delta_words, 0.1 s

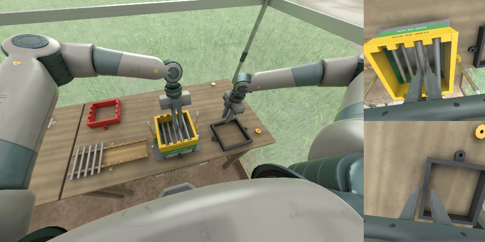R 267 600 432, 0 100 0, 30 0 -96, 28. L -18 500 312, 8 94 -33, 97 0 25, 11. Base. Camera 657, 0 82 57, 100 0 0

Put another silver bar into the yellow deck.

R right 0 L down 1 tipaway 0 open 10 B500500500
